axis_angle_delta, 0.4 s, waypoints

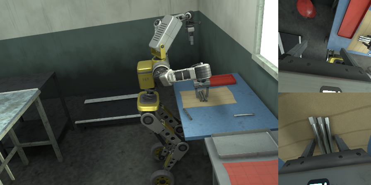R 323 -110 16, 0 0 -100, -100 0 0, 64. L 312 294 309, 0 0 -100, 0 -100 0, 110. Base. Camera 77 -1657 897, -12 88 -46, 99 5 -15

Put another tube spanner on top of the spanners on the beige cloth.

right position: 0.2 -0.3 2.2; rotation: 0.03 0.00 1.00 1.0
base: 0.0 0.0 0.0
